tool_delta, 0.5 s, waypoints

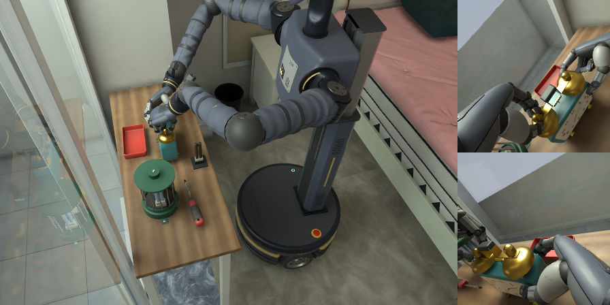R -243 1036 1031, 25 46 -85, -96 0 -28, 52, tips 15 13 124, 24 80 125, 6 80 125, -10 43 56, -22 42 51. L -210 970 917, 0 100 0, 99 0 -14, 14, tips 15 -31 124, 24 -60 126, 6 -60 126, -10 -43 56, -22 -42 51. Base. Camera 1124, 1 77 64, 100 -1 0

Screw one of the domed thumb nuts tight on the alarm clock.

R499500500500500500486t499530493i499486498m499483495r500500500l500500500 L501498501500500374506t500502500i500496500m500496500r500502506l500502505 B500500500
